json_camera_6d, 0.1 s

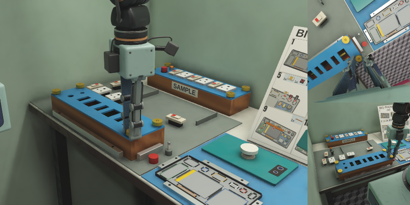R -46 51 712, -1 92 38, 44 35 -83, 22. Base. Camera 1200, 2 -92 -38
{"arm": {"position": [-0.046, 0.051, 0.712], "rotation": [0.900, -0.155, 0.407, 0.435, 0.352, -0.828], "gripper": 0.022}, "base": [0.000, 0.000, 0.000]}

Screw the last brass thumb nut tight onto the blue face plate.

{"arm": {"position": [-0.046, 0.050, 0.712], "rotation": [0.928, -0.131, 0.349, 0.373, 0.363, -0.854], "gripper": 0.014}, "base": [0.000, 0.000, 0.000]}
